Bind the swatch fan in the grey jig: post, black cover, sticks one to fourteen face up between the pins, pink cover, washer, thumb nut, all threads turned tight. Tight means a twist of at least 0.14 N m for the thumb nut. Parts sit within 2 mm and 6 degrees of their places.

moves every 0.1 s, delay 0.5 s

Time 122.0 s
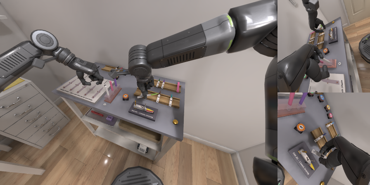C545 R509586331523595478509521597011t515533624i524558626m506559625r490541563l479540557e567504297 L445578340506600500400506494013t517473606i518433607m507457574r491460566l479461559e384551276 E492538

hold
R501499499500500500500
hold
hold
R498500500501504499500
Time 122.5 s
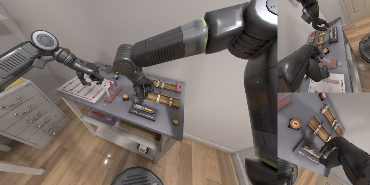C545 R506587324517591462543528586011t515533624i524558626m506559625r490541563l479540557e559508300 L445578340506600500400506494013t517473606i518433607m507457574r491460566l479461559e384551276 E492538

R495501501501507499500
R495502501501507499500
R497503500e497508505
R500504499e502511507
R501504499e505513508
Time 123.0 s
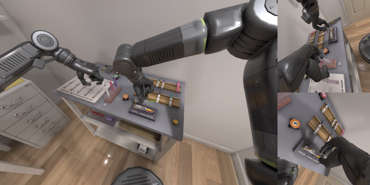C545 R506587324517591462544528585011t515533624i524558626m506559625r490541563l479540557e559508300 L445578340506600500400506494013t517473606i518433607m507457574r491460566l479461559e384551276 E492538

R502503500e502508505
R501504500500501500500t499503499
R500503500500502500500
R500504500500503500500
R500504500
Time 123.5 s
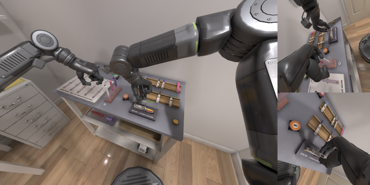C545 R504588325515591461550526582011t515533624i524558626m506559625r490541563l479540557e556510302 L445578340506600500400506494013t517473606i518433607m507457574r491460566l479461559e384551276 E492538

R501504499
R501502499502500501500
R502501498504500502500
R503501497509498505500t501503500
R504502496513497508500
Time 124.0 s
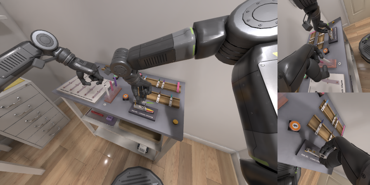C545 R504590325514591461552526581011t514533624i524558626m506559625r490541563l479540557e556512304 L445578340506600500400506494013t517473606i518433607m507457574r491460566l479461559e384551276 E492538

R504503496515496511500
R504503496514497512500
R504503497510497510500
R503503497507498507500
R502503498504497504500
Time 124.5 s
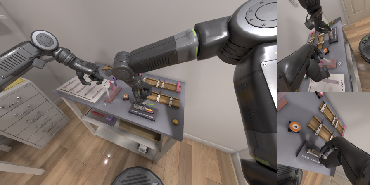C545 R504592325511594468551522583011t514533624i524558626m506559625r490541563l479540557e558512303 L445578339506600500400506494013t517473606i518433607m507457574r491460566l479461559e384551276 E492538

R501502499504497502500
R501502499506497500500
R501501498509498498500e490493497
R501502497510499496500
R500504497511501495500
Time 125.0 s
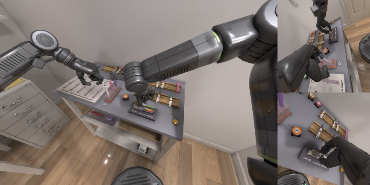C545 R505594324498599486544514589011t514533625i524558626m506559625r490541563l479540557e566510301 L445578340506600500400506494013t517473606i518433607m507457574r491460566l479461559e384551276 E492538

R500510497508501497500
R500514498
R501511499501500501500
hold
hold
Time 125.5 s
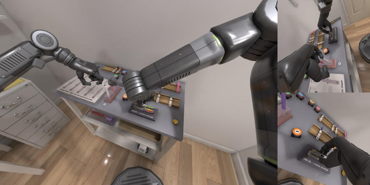C545 R505595324501600498541502591011t514533625i524558626m506559625r490541563l479540557e564508300 L445578340506600500400506494013t517473606i518433607m507457574r491460566l479461559e384551276 E492538

hold
R501499499
hold
hold
Rt501502500i500499500
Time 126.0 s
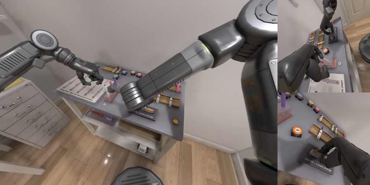C545 R505600324502600503541496591011t514533625i524558626m506559625r490541563l479540557e560510302 L445578340506600500400506494013t517473606i518433607m507457574r491460566l479461559e384551276 E492538

Rt499500500i500499500m500499500
Rt500499500i500501500m500501500
Rt500498500i500502500m500502500
Rt500498500i500503500m500503500
Rt500498500i500503500m500503500
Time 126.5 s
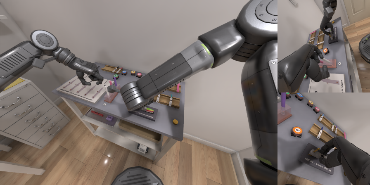C545 R505600324502600503541496591011t514533625i524558626m506559625r490541563l479540557e560510302 L445578340506600500400506494013t517473606i518433607m507457574r491460566l479461559e384551276 E492538

Rt501499500i500503500r500500502l500500501
Rt501500500l500500502
Rr500500502
Rr500500502
R501494500l500499501
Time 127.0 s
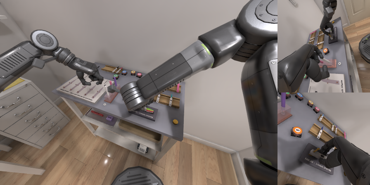C545 R505600324502600503541496591016t514530625i524560626m506562626r490541563l479540557e560510302 L445578340506600500400506494013t517473606i518433607m507457574r491460566l479461559e384551276 E492538

R502485501500498500500t500501500
R506476508500493500500
R512472517500485500500l501500500e536490488
R518475528500477500500e549496487
R522483536500470501500e558506488
R524493540500467501500
